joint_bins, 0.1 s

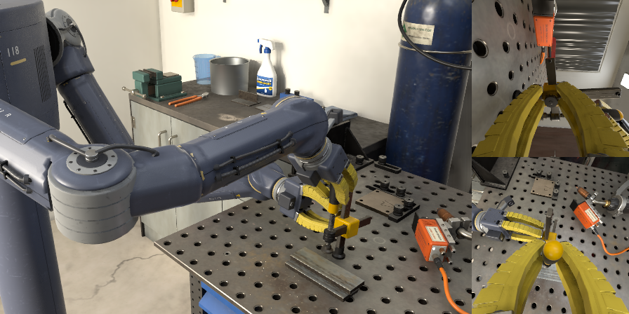R joints 77 33 -77 84 -116 63 -23, 764 -92 182, 39 51 -76, 81 -59 2, 18. L joints 26 -10 -1 75 -131 47 18, 783 -23 76, 75 -66 -6, 13 6 99, 21. Camera 654 -954 618, -10 91 -39, 99 11 0

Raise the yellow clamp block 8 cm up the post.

132 127 126 134 112 133 152 0 130 128 128 132 122 131 135 0
